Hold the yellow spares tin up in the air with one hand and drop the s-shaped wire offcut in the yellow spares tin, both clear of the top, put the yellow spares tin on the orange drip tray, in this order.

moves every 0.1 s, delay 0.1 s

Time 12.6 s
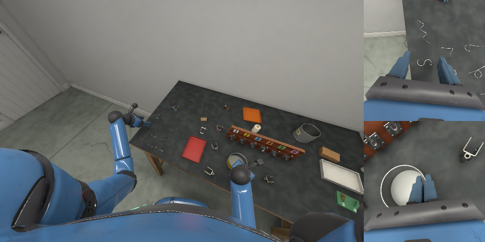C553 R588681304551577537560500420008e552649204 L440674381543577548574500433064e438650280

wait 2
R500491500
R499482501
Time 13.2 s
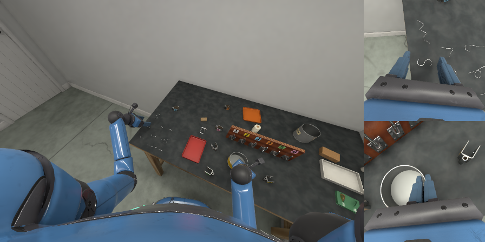C553 R588677304551577538560500420007e552649205 L440674381543577548574500433064e438650280

R480474522500492500500
R470484533500487500500
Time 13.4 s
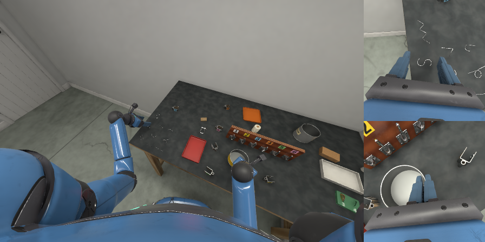C553 R586670307550577539561500421007e553651208 L440674381543577548574500433064e438650280

R465489538500486500500
R465492539500486500500
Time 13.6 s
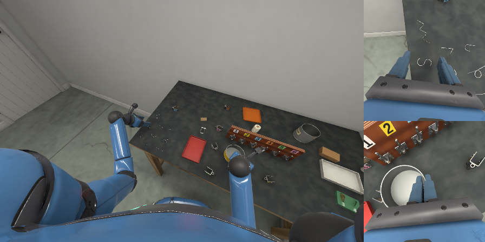C553 R579666314547577543569499427007e555653215 L440674381543577548574500433064e438650280

R466493540500486501500
R467493542500486501500
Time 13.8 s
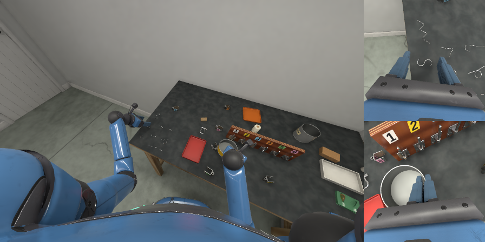C553 R572664322542577548576499435007e556654223 L440674381543577548574500433064e438650279

R470494543501486500500
R473495544501486501500
